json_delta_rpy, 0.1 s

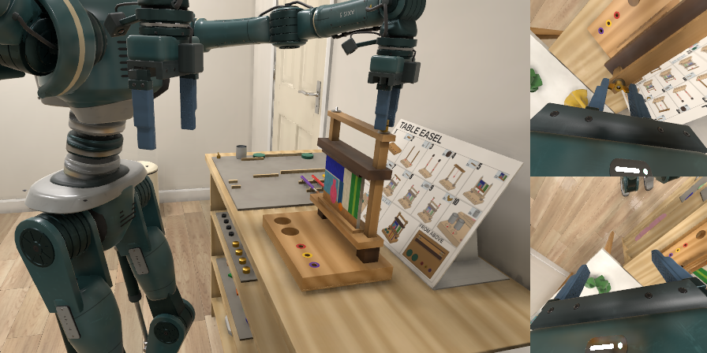R 302 -265 353, 0 0 -100, 0 100 0, 110. L 592 44 330, -1 -1 -100, 35 94 -2, 35. Base. Camera 565 -769 483, -23 92 -33, 97 25 4

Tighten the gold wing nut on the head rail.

{"left": {"grip": 0.21}}
